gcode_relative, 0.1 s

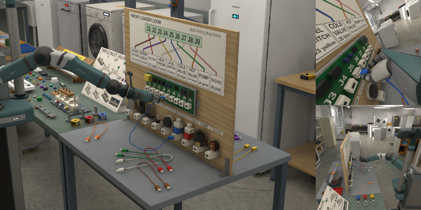R 462 747 254, -14 93 -34, 99 12 -7, 4, tips 14 34 124, 15 61 125, 7 45 63. Base. Camera 2443 -247 995, -85 42 -33, 44 90 -1

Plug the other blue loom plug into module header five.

G91 G1 X-1.1 Y1.2 Z1.5 A3.6 B0.3 C-0.3 S0.0
